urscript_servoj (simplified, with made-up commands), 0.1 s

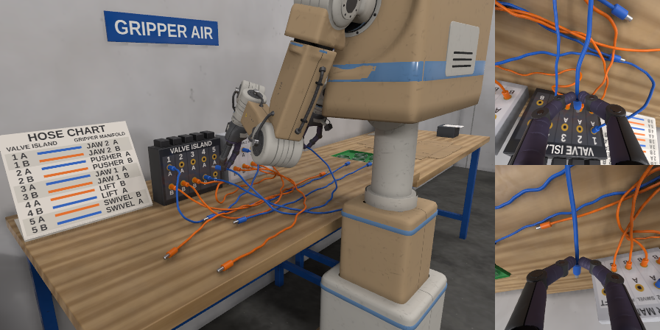R joints 13 -1 -10 107 -46 -101 -17, 422 -201 138, 39 -10 -92, 31 95 3, 3, tips 0 -10 146, 0 9 147. L joints 16 7 -25 106 -15 -100 -31, 431 194 138, 38 10 -92, -33 94 -3, 2, tips 0 9 147, 0 -9 148. Torso joints 672. Base. Camera -352 835 416, 71 -66 -27, -69 -73 -3
right: servoj([0.2258, -0.0178, -0.1718, 1.8647, -0.8075, -1.7693, -0.2983])
right: rq_move(249)
right: set_thumb([0.000, -0.010, 0.146])
right: set_index([0.000, 0.009, 0.147])
left: servoj([0.2739, 0.1194, -0.4415, 1.8517, -0.2547, -1.7368, -0.5399])
left: rq_move(251)
left: set_thumb([0.000, 0.009, 0.147])
left: set_index([0.000, -0.009, 0.148])
set_torso([0.672])
set_base([0.000, 0.000, 0.0000])

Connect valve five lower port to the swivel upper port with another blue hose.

right: servoj([0.3408, -0.1076, -0.1885, 1.7183, -0.8178, -1.7328, -0.3993])
right: rq_move(255)
right: set_thumb([0.000, -0.004, 0.143])
right: set_index([0.000, 0.000, 0.143])
left: servoj([0.3801, -0.0177, -0.3896, 1.6759, -0.2966, -1.6787, -0.6912])
left: rq_move(255)
left: set_thumb([0.000, 0.001, 0.143])
left: set_index([0.000, 0.002, 0.143])
